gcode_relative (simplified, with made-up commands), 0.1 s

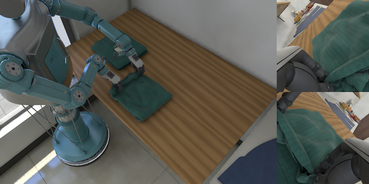R 393 27 838, 9 -6 -99, 84 -53 11, 1, tips 15 37 124, 21 51 126, 5 55 124. L 524 139 839, 9 -7 -99, -75 65 -11, 0, tips 15 -35 125, 21 -49 125, 5 -49 126. Base. Camera 579 -783 1888, -5 59 -80, 100 0 -6

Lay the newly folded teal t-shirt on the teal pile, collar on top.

T1 G91 G1 X0.1 Y-0.5 Z-3.5 A0.4 B0.8 C-0.1 S0.0
T2 G91 G1 X0.6 Y-0.3 Z-3.9 A0.7 B0.7 C0.0 S0.0
